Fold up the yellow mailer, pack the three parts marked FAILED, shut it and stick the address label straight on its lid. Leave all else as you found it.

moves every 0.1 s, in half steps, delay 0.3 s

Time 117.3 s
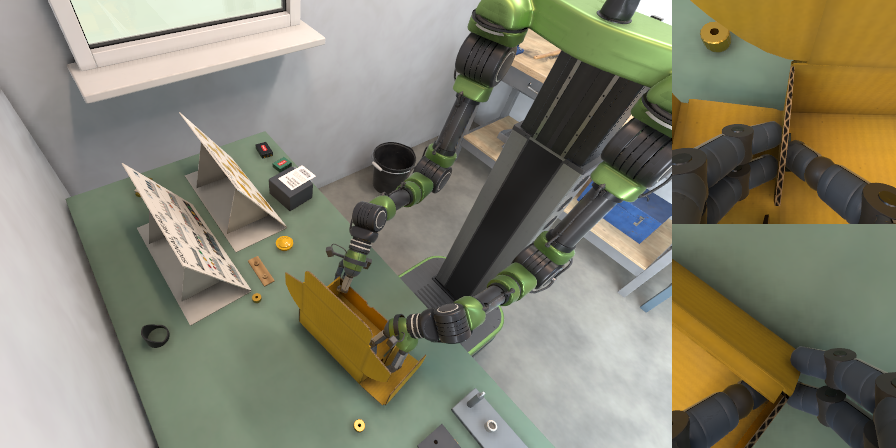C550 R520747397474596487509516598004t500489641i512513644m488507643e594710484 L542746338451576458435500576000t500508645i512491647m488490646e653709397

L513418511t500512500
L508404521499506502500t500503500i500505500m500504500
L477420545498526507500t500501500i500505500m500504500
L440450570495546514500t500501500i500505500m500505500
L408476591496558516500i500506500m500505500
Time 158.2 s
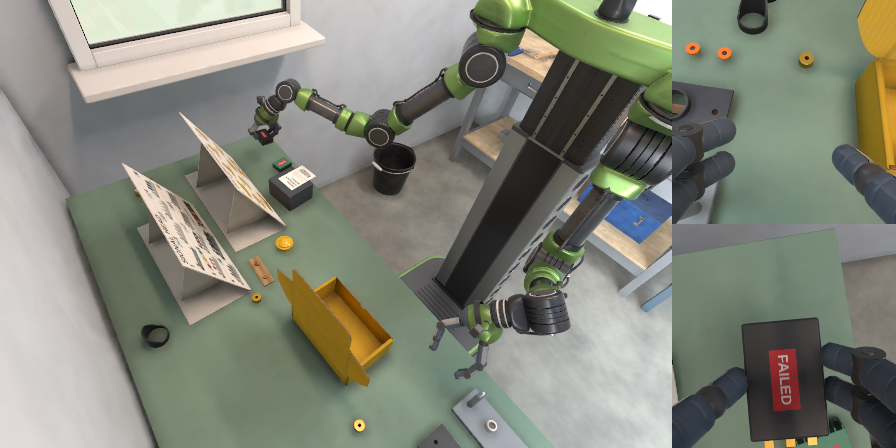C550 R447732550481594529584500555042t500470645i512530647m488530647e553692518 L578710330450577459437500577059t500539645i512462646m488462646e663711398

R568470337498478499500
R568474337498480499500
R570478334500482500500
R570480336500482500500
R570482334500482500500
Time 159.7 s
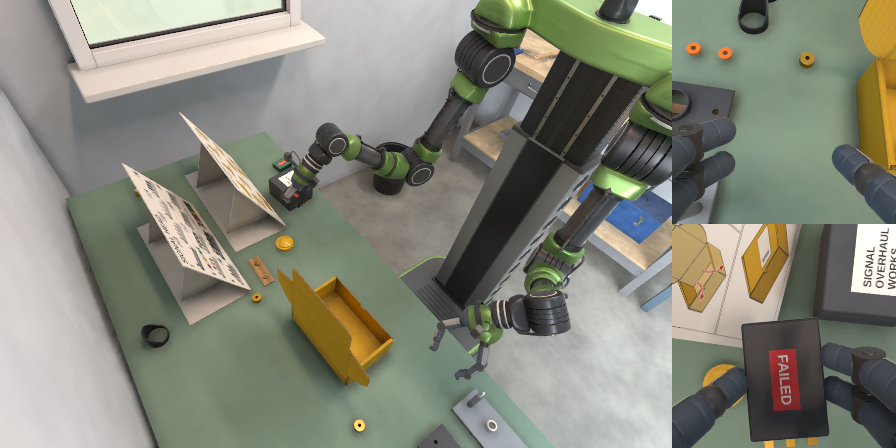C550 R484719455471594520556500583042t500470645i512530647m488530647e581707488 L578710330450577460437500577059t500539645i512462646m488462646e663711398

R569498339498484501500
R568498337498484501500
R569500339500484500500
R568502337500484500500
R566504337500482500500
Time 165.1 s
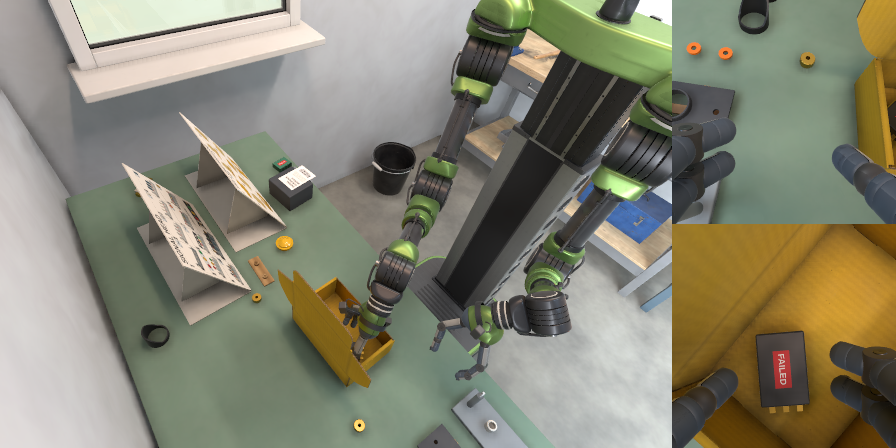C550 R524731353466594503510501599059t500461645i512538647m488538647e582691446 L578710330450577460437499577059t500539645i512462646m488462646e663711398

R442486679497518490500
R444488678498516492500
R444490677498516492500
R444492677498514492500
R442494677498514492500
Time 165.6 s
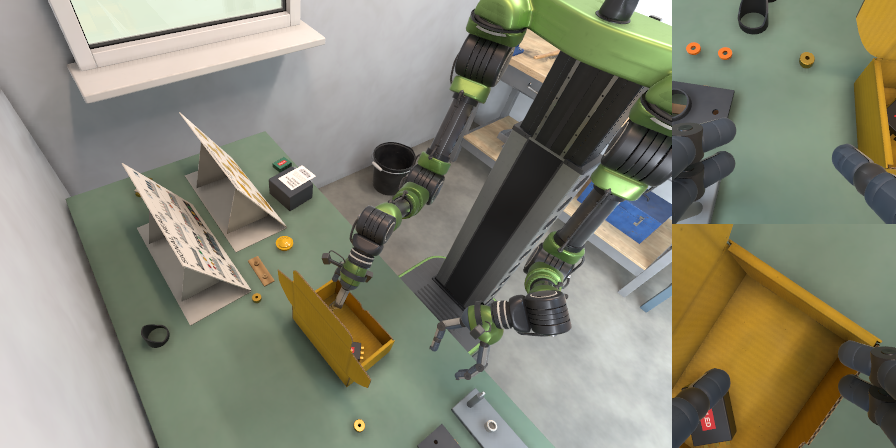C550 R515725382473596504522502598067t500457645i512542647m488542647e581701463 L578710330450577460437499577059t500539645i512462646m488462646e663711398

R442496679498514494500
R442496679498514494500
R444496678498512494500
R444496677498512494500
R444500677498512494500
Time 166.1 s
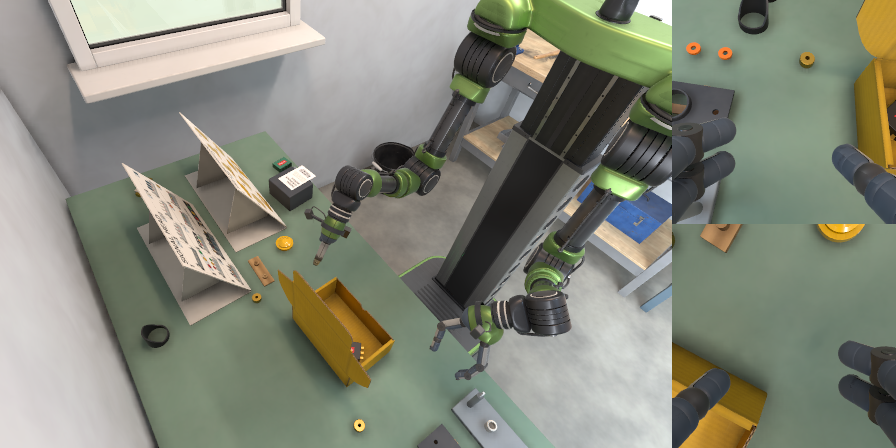C550 R504723415478598504531503595067t500457645i512542647m488542647e582706479 L578710330450577460437499577059t500539645i512462646m488462646e663711398

R444500677498514494500
R444502677498514494500
R444502678498514492500
R444504678498512492500
R444504678498512494500
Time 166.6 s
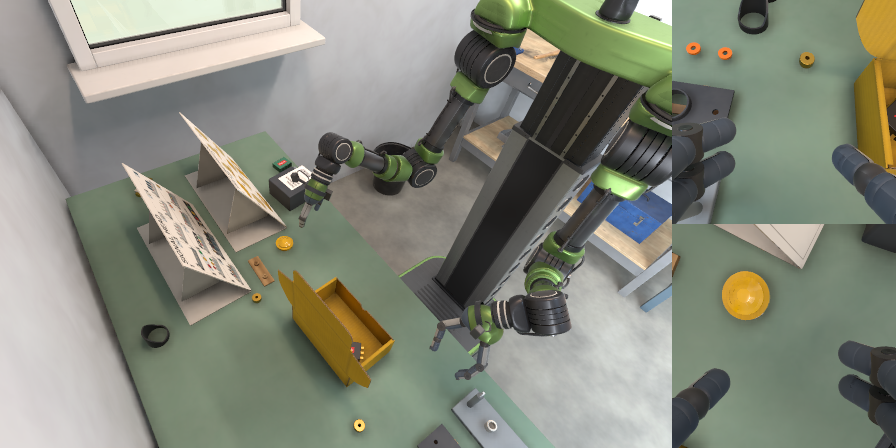C550 R492723452483598504540503592067t500457645i512542647m488542647e581708491 L578710330450577460437499577059t500539645i512462646m488462646e663711398

R444506677498514494500
R444508677498514494500
R444510677498516492500
R444512677498516492500
R446516676498518492500
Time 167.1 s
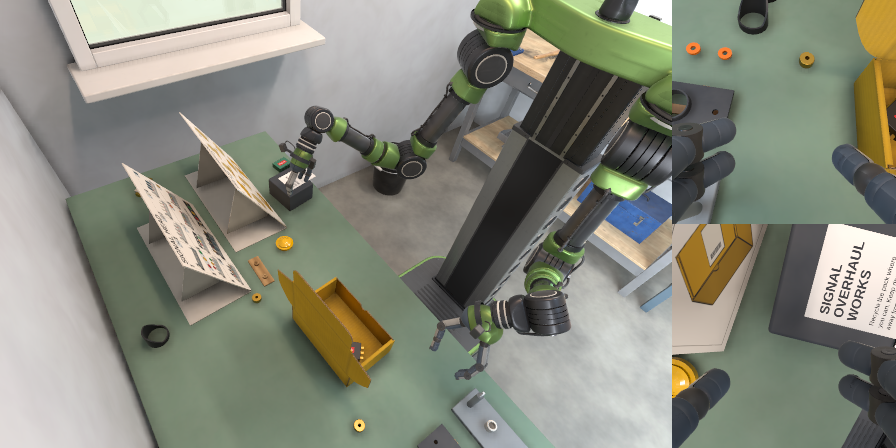C550 R482724482487599504546503589067t500457645i512542647m488542647e575706498 L578710330450577460437499577059t500539645i512462646m488462646e663711398

R445522674497520490500
R448540669494524487500
R451552656494528485500
R466544613495524489500
R483528567
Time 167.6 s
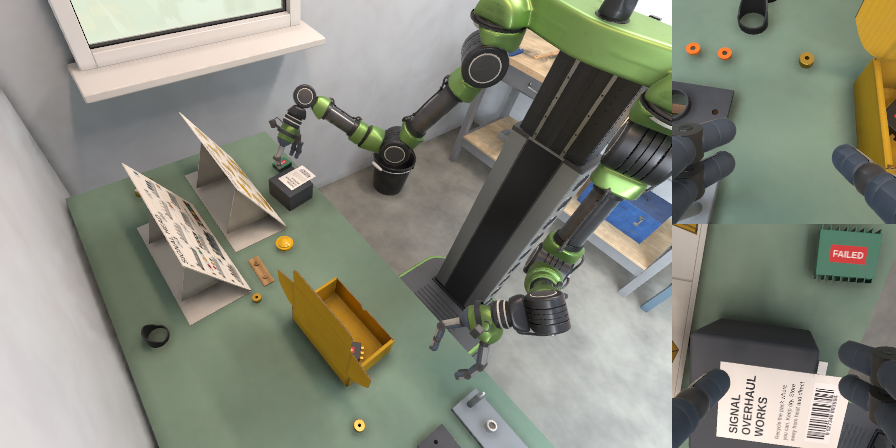C550 R471727515493600502556502583067t500457645i512542647m488542647e564701509 L578710330450577460437500577059t500539645i512462646m488462646e663711398

R495510526
hold
hold
hold
hold
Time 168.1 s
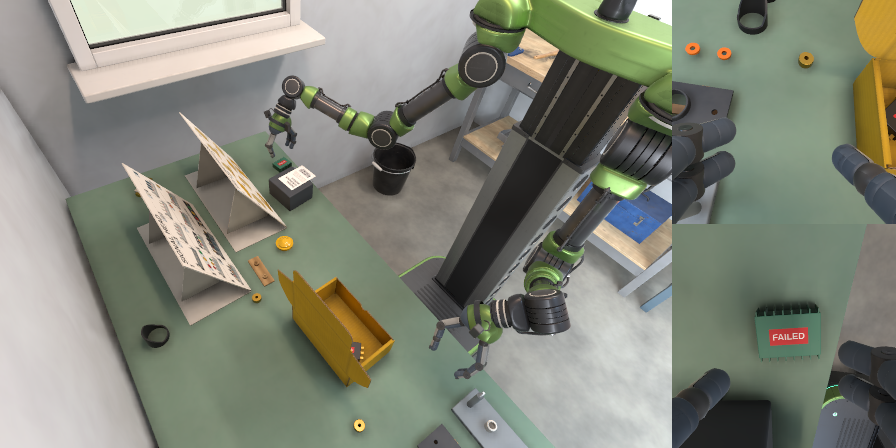C550 R464735535500600499566500575067t500457645i512542647m488542647e556694519 L578710330450577459437500577059t500539645i512462646m488462646e663711398

hold
hold
R503498497
hold
hold
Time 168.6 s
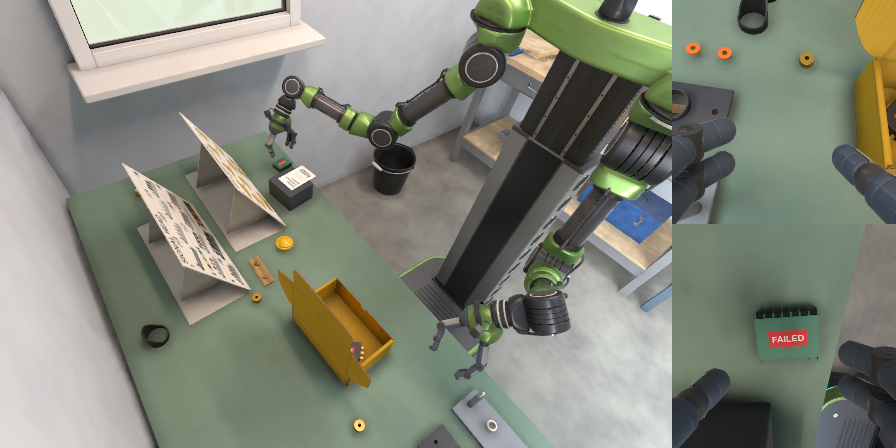C550 R464735535500600500567500575067t500457645i512542647m488542647e556694519 L578710330450577459437500577059t500539645i512462646m488462646e663711398

hold
hold
R503528503500502500500
R503556505500504500500t500501500i500499500m500499500
R504580507
R502582508
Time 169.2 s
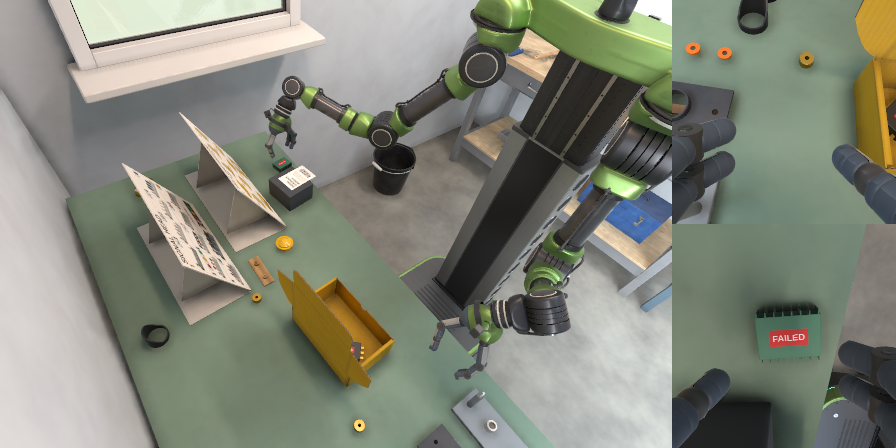C550 R464735535500600500567500575067t500457645i512542647m488542647e556694518 L578710330450577460437500577059t500539645i512462646m488462646e663711398

R503572505t500504500i500497500m500497500
R503558503i500497500m500497500
R504540501t500504500i500497500m500497500
R502526499t500509499i500493499m500493499
R502514499t500505500i500495500m500495500
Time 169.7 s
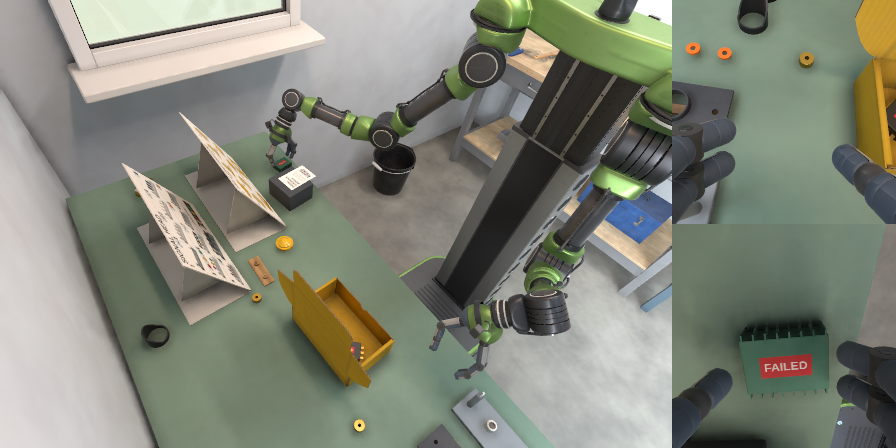C550 R464749536501600500568500574063t500460645i512540647m488540647e557695518 L578710330450577460437500577059t500539645i512462646m488462646e663711398

R502506499t500501500i500499500m500499500
Rt500507499i500495500m500495500
R502502499500502500500t500513498i500490499m500490499
Rt500517496i500486498m500487498
Rm500487498
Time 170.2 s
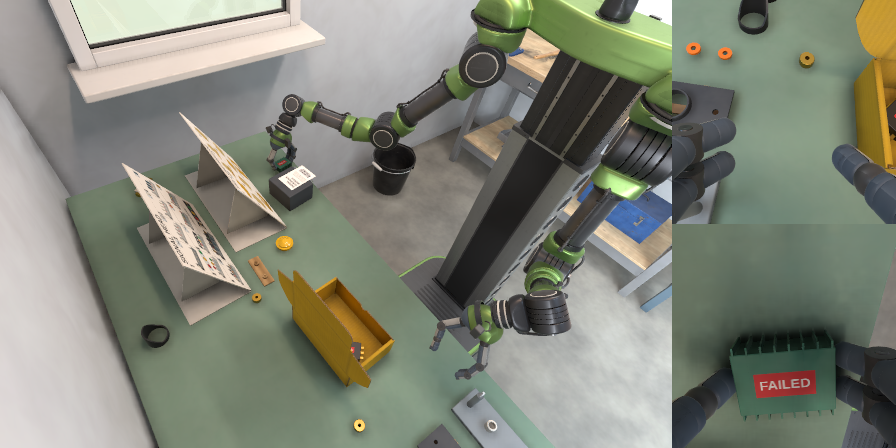C550 R465753536500600500568500573057t500463645i512537647m488537646e557695518 L578710330450576460437500577059t500539645i512462646m488462646e663711398

Rt500517497i500486498m500486498
R504500499i500485498
hold
R504498499
R504492499
R504482499
R502458499
R502434499
R502410499
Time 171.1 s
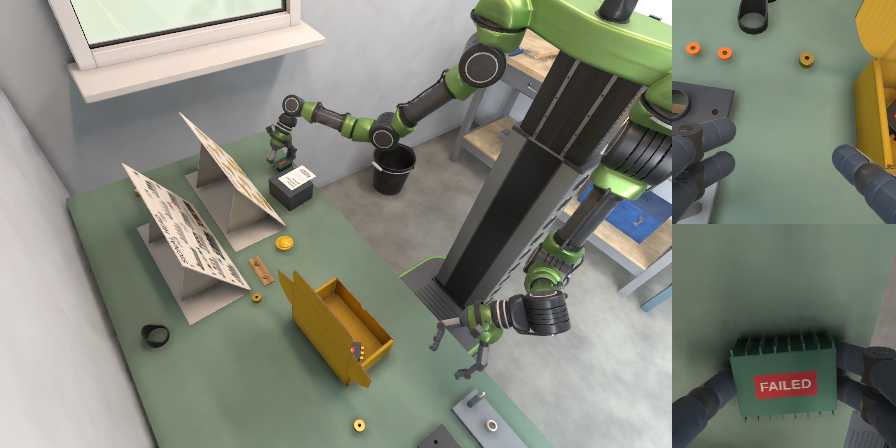C550 R465753536500600500569500573054t500465645i512536647m488536646e557695518 L578710330450577460437500577059t500539645i512462646m488462646e663711398

R502400499
R502418499
hold
hold
hold
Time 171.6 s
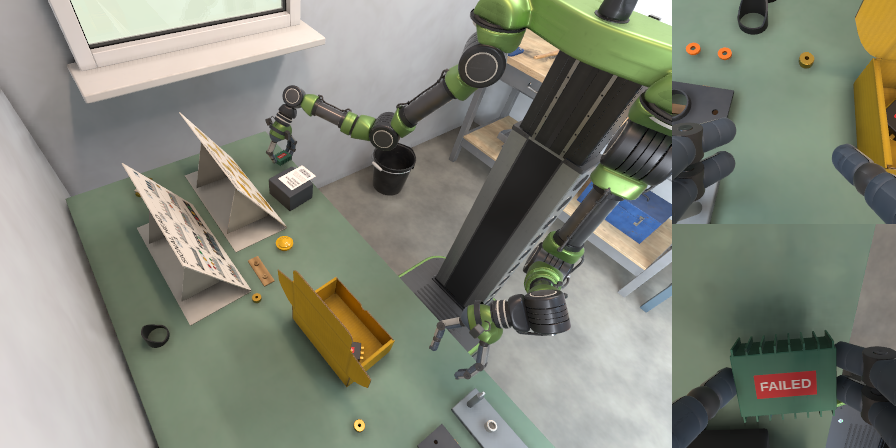C550 R465740536500600500569500573054t500465645i512536647m488536646e557695519 L578710330450577459437500577059t500539645i512462646m488462646e663711398

hold
hold
R494464460500480500500
R488434418500460500500
R493418373500448500500
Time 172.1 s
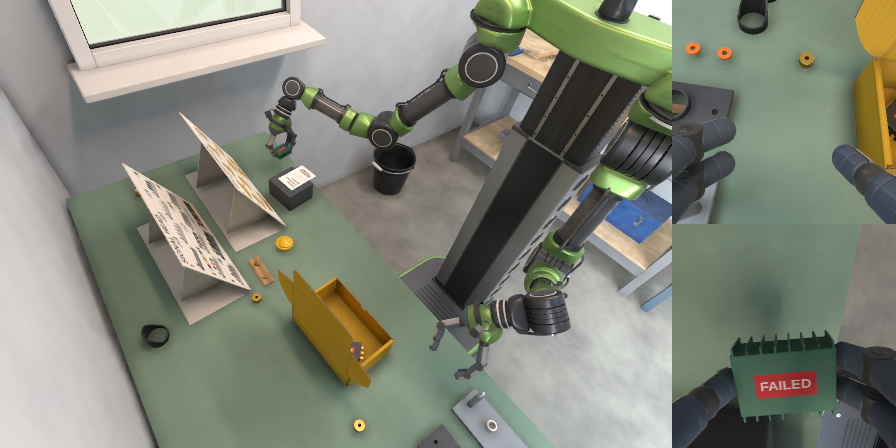C550 R464736536500600500569500573054t500465645i512536647m488536646e556694519 L578710330450577460437500577059t500539645i512462646m488462646e663711398

R507424349500448500500
R522438335500452500500
R535450329500458500500
R543460327500462500500
R549466326500464500500
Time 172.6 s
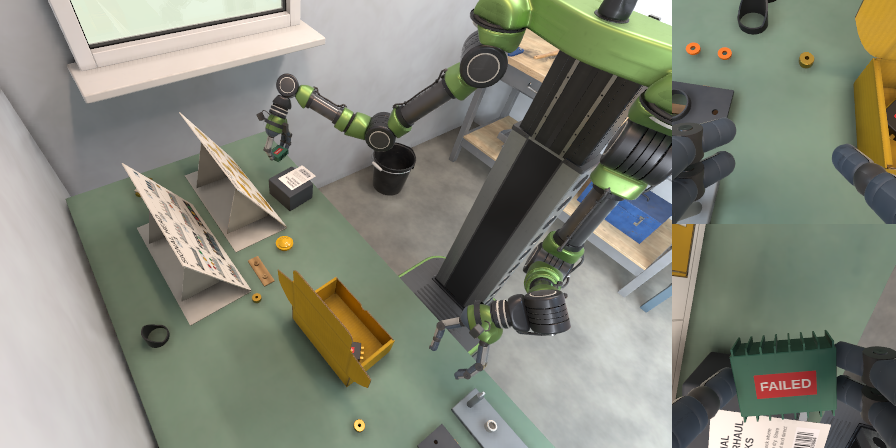C550 R463726519500600500549500587054t500465645i512536647m488536646e553693514 L578710330450577459437500577059t500539645i512462646m488462646e663711398

R552472324498466501500
R556476323498468499500
R561482324498470499500
R561484326499472498500
R564488328500472500500
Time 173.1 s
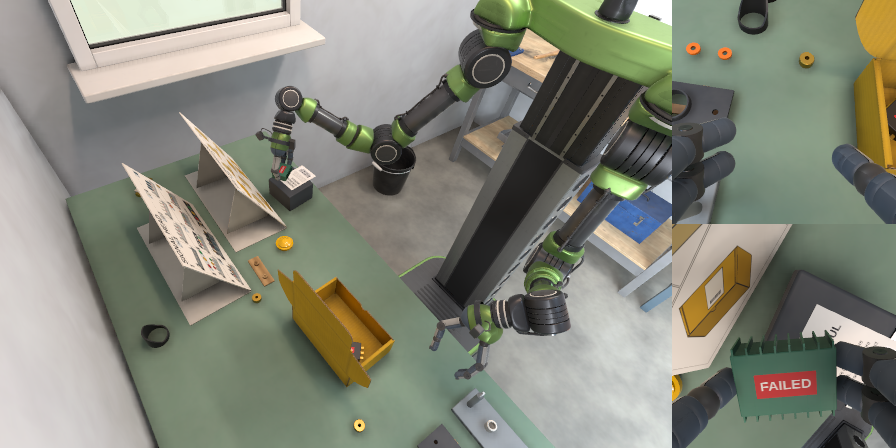C550 R472719483500600501524499597054t500465645i512536647m488536646e556697499 L578710330450577459437500577059t500539645i512462646m488462646e663711398

R566490329500472500500
R566492329498472501500
R569496331498472501500
R570500330498472499500
R573502331498470501500
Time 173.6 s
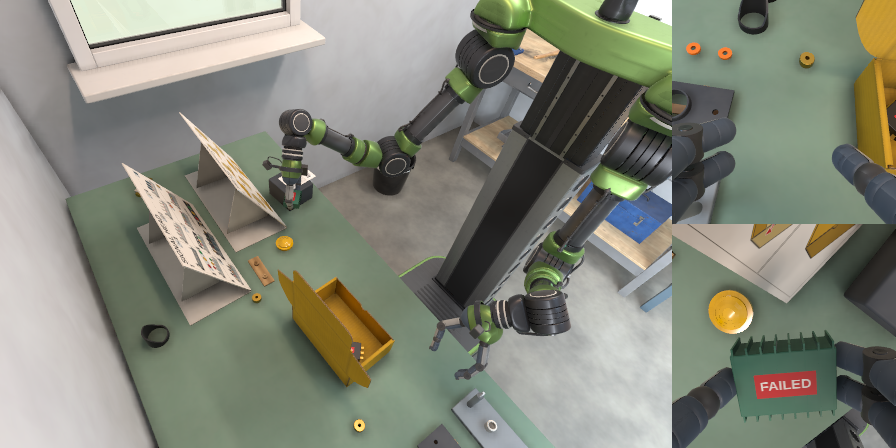C550 R482717453500600501507499600054t500465645i512536647m488536646e559698489 L578710330450577459437500577059t500539645i512462646m488462646e663711398

R575504331498470501500
R575506333498470501500
R578510334499470498500
R581514338499468498500
R583520339500466500500
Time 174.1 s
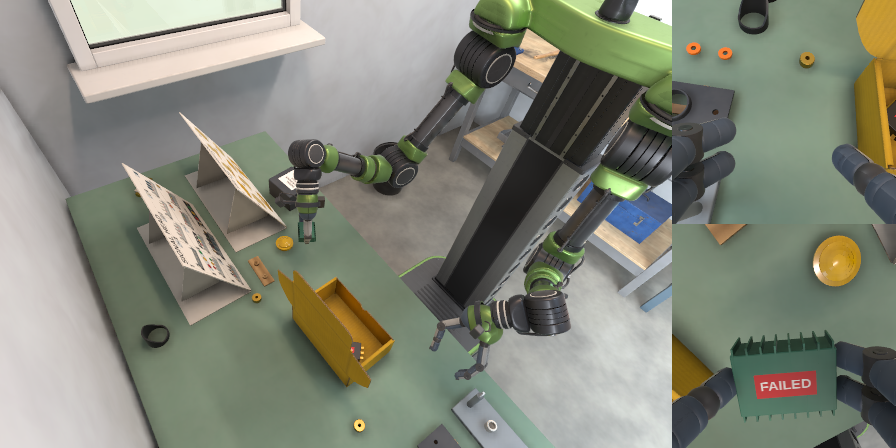C550 R495717421500600501488499599054t500465645i512536647m488536646e562697476 L578710330450577460437500577059t500539645i512462646m488462646e663711398

R586526342498464501500
R591534345498460501500
R596544354498456501500
R603562373498448501500
R604582400498444501500
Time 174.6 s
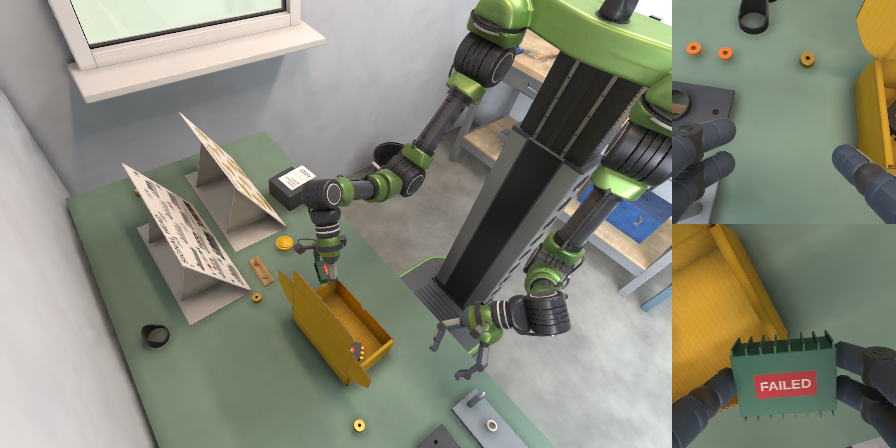C550 R509721390500600501467499594054t500465645i512536647m488536646e564693462 L578710330450577460437500577059t500539645i512462646m488462646e663711398

R580598435498456499500
R549606466498472499500
R522600488
R506590500
R503572503
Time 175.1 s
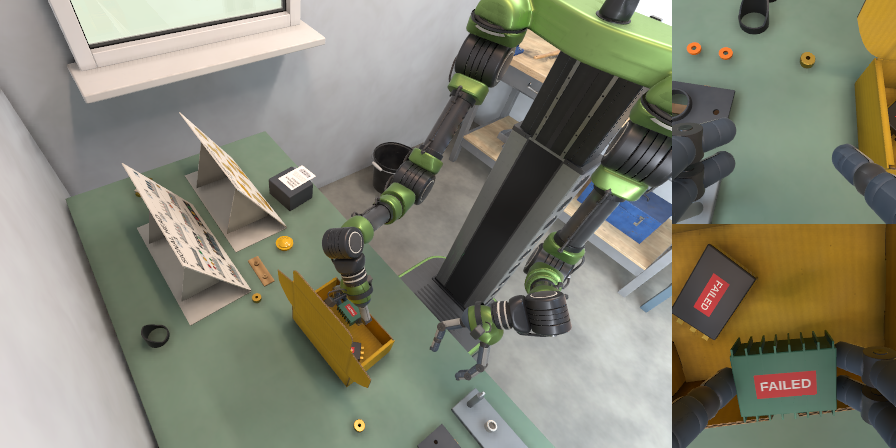C550 R527735369500600501440499580054t500465645i512536647m488536646e569689450 L578710330450577460437499577059t500539645i512462646m488462646e663711398

R501554504
R501536504
R501524502
hold
hold
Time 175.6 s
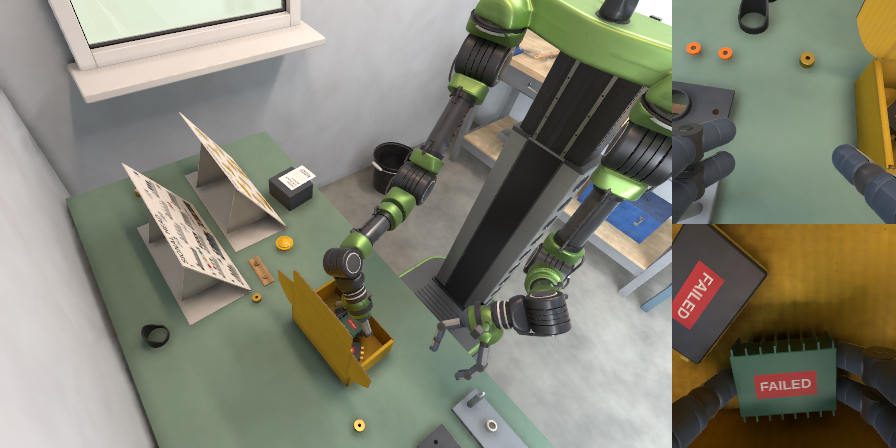C550 R528750368501600500437500578054t500465645i512536647m488536646e570689450 L578710330450577460437499577059t500539645i512462646m488462646e663711398

hold
hold
R501498502
hold
hold
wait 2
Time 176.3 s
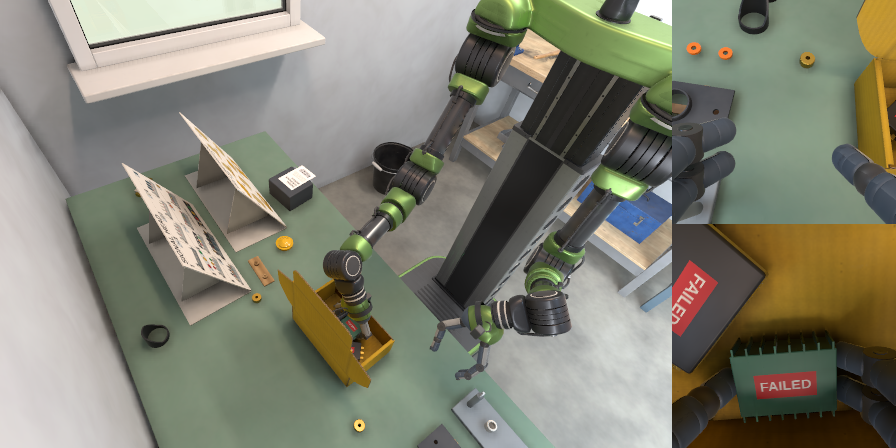C550 R528752368500600500437500578054t500465645i512536647m488536646e569689450 L578710330450577460437499577059t500539645i512462646m488462646e663711398

hold
hold
hold
Rt500516497i500486498
Rt500508499i500493499m500494499
Rt500499500i500501500m500501500
Rt500498500i500502500m500502500
Rt500497500i500503500m500503500
Rt500497500i500503500m500503500
hold
Rt500497500i500501500m500501500
Rt500498500
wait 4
R501492502
R501482504
R501456504
R501426504
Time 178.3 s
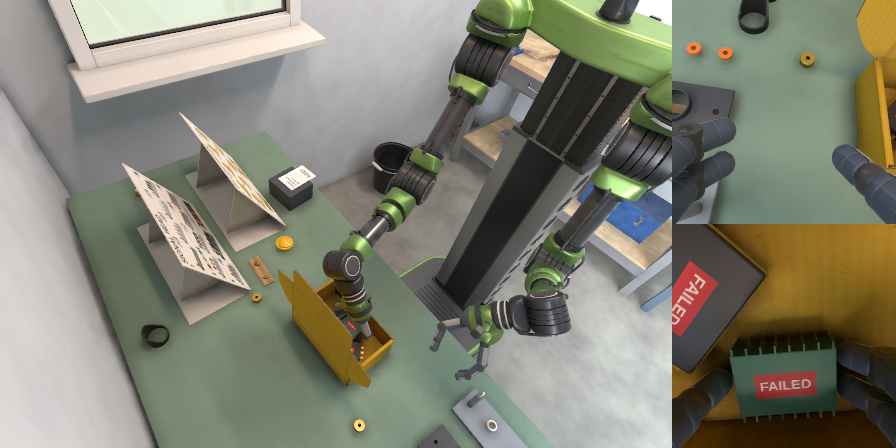C550 R528752368500600500437500578064t500459645i512540647m488540646e569689450 L578710330450577460437499577059t500539645i512462646m488462646e663711398

R503396503
R505376505t500501500i500499500m500499500
R514362513t500505500i500495500m500495500
R525352522
R527374524t500505500i500495500m500495500
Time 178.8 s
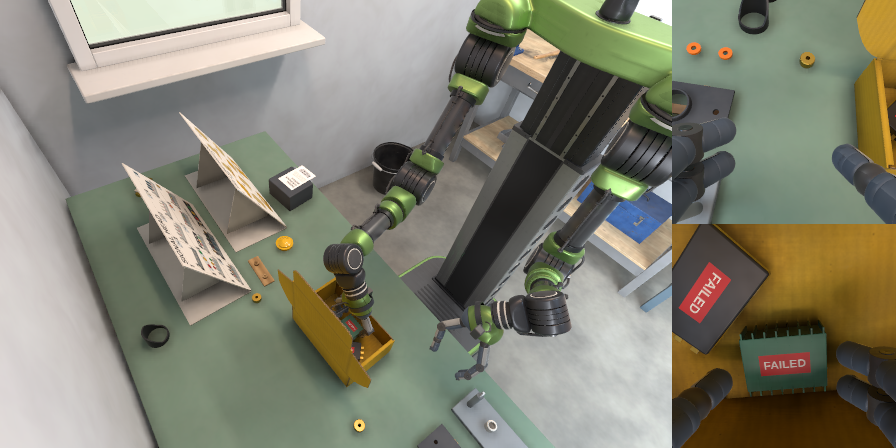C550 R528744368500600500437500578064t500459645i512540647m488540646e570689450 L578710330450577460437499577059t500539645i512462646m488462646e663711398

R522416519t500505500i500495500m500495500
R511458511t500501500i500499500m500499500
Rt500506499i500495499m500496499
Rt500501500i500499500m500499500
Rt500506499i500495499m500495499
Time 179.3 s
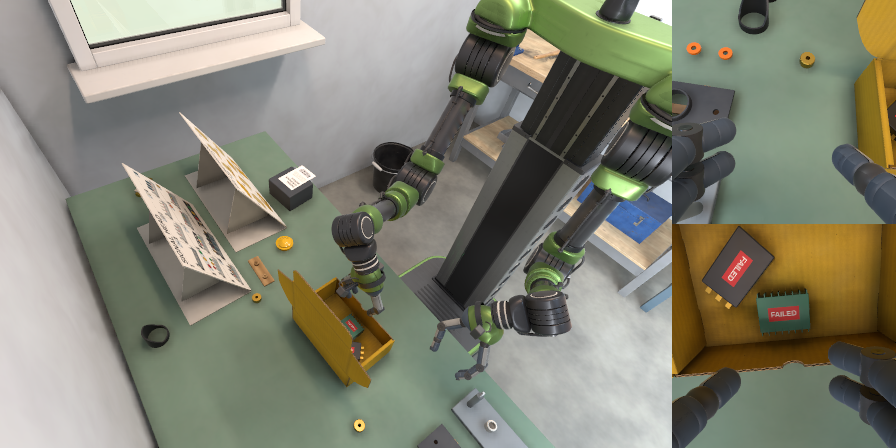C550 R532720370500600500437500578053t500465645i512535647m488535646e570689450 L578710330450577460437499577059t500539645i512462646m488462646e663711398

Rt500499500i500500501m500500501
Rm500500501
Rt500498501
R501498504
hold
Ri500499499
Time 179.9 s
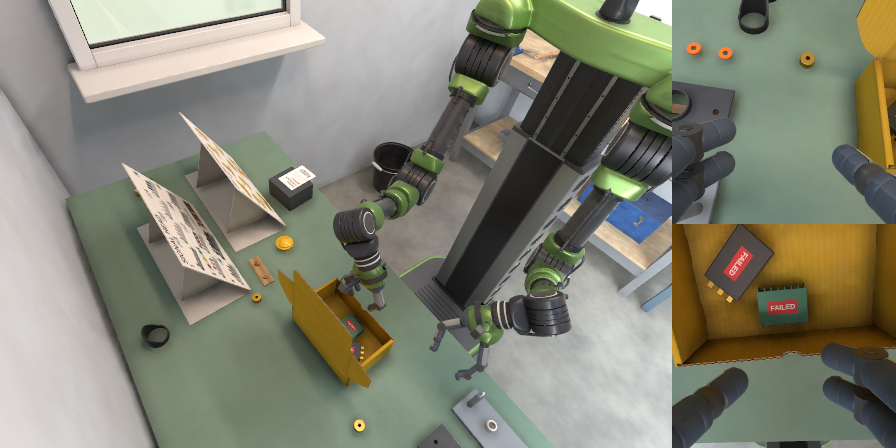C550 R532718371500600500437500578047t500467645i512532647m488532647e570689450 L578710330450577460437499577059t500539645i512462646m488462646e663711398

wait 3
R501492502e499492498 L501492502e497494497
R501482502e499482498 L501482502e497484497
R501468502e499468498 L501468502e497470497
R501454504e499456498 L501454504e497456497
R501442504e498446499 L501440504e497446495
R501432504e497440497 L501432504e494442493
R501434502e497438497 L501432502e494440493
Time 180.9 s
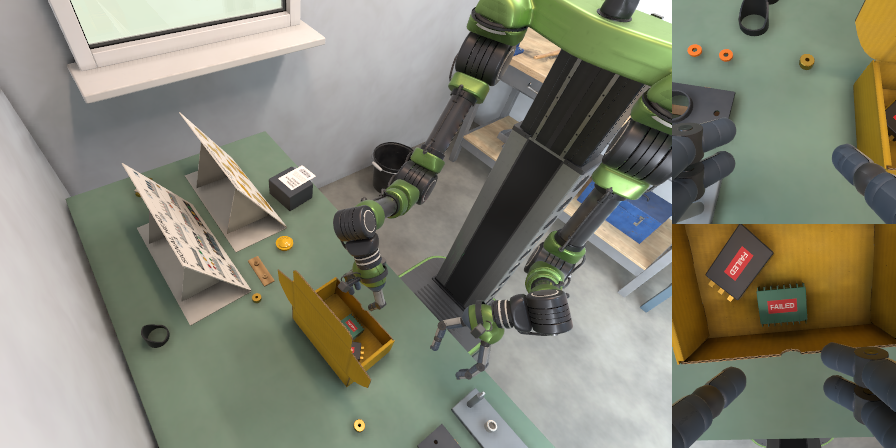C550 R532715371500600500437500578047t500468646i512531646m488532647e570686450 L578708330450577460437499577059t500539645i512462646m488462646e663708398

R501432502e497438497 L501432502e494440493
R501438502e499440498 L501438502e497440497
R501438502e499440498 L501440502e497440497
R501440502e499440498 L501440502e497440497
R501440502e499440498 L502440501e498440499
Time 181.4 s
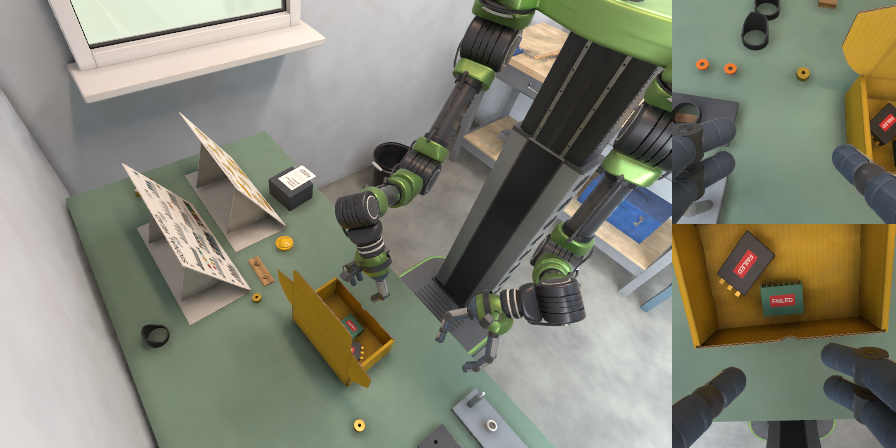C550 R532704371500600500437500578047t500468646i512531646m488532647e570677450 L578697330450577460437499577059t500539645i512462646m488462646e662699397

R501440502e499440498 L502438501e497440497
R503442503e499440498 L503440503e498440499
R503440503e499440498 L501440504e498440499
R503442503e500440500 L501442504e499440498
R501440502e499438498 L501442504e498440499
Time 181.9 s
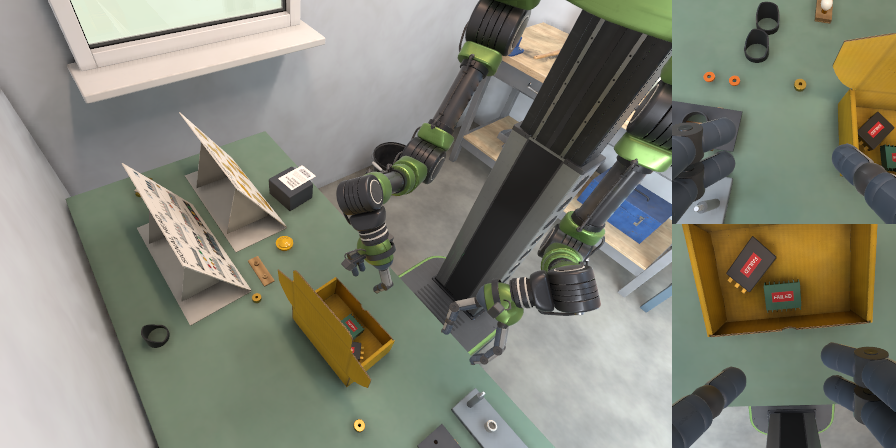C550 R532693371500600500437500578047t500468646i512531646m488532647e570666450 L578686330450577460437499577059t500539645i512462646m488462646e662688397

R501440502e498438499 L501442502e498440499
R501438502e498438499 L501438502e497440497
R501440502e498438499 L501440502e497440497
R501440504e499440498 L501440502e497440497
R501442504e499440498 L501442504e498440499
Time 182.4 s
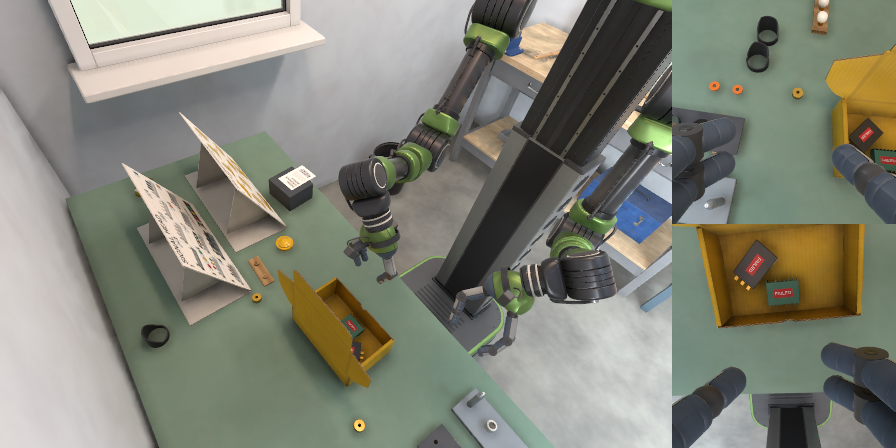C550 R532682371500600500437500578047t500468646i512531646m488532647e570655450 L578675330450577460437499577059t500539645i512462646m488462646e662677398

R501440504e499440498 L501440504e498440499
R501444504e500440500 L501442504e499440498
R501452502e500442500 L501450502e501440502
R501464502e500454500 L501464502e501452502
hold
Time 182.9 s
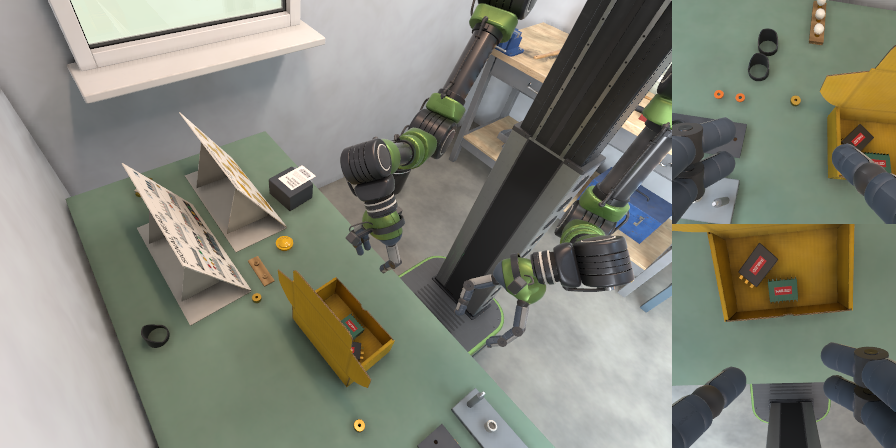C550 R532671371500600500437500578047t500468646i512531646m488532647e570644450 L578664330450577460437499577059t500539645i512462646m488462646e662666398

hold
hold
hold
hold
L503496503 B502497501
